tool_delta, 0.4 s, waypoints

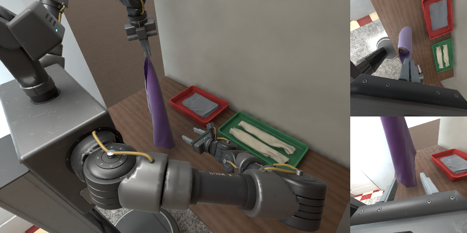R 11 652 565, -60 30 74, 78 1 63, 60. L -143 323 731, 5 100 6, 98 -6 16, 2. Base. Camera 1755, -6 68 73, 100 9 0

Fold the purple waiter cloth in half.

R500491502505503498500 L498497500502500465498 B500500500
